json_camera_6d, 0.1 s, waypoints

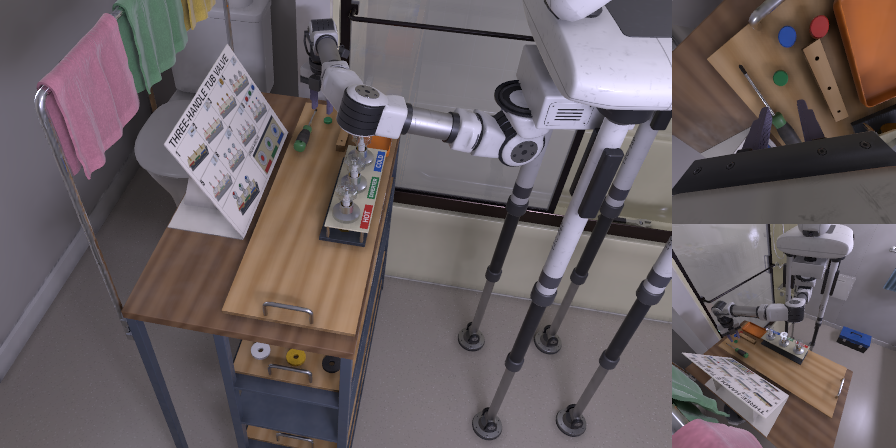R -38 -325 1716, -2 70 72, 87 36 -33, 37. Camera 1096, 2 -69 -72
{"arm": {"position": [-0.038, -0.325, 1.716], "rotation": [0.493, -0.617, 0.613, 0.870, 0.364, -0.334], "gripper": 0.037}}

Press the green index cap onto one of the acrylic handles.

{"arm": {"position": [-0.025, -0.336, 1.736], "rotation": [0.563, -0.590, 0.579, 0.826, 0.410, -0.387], "gripper": 0.037}}
